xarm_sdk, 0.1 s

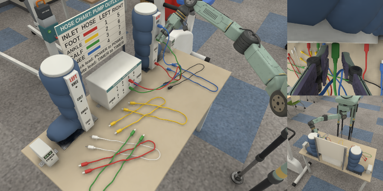R 916 -137 242, 31 59 -75, 1 -79 -62, 23. Base. Camera 411 758 913, 37 -54 -76, -81 -59 2
arm.set_servo_cartesian([915.8, -137.0, 241.8, -140.4, -14.4, -11.0])
arm.set_gripper_position(165)
base.move(0.0, 0.0, 0.0)

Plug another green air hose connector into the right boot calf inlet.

arm.set_servo_cartesian([915.5, -137.7, 241.4, -140.4, -14.3, -10.9])
arm.set_gripper_position(202)
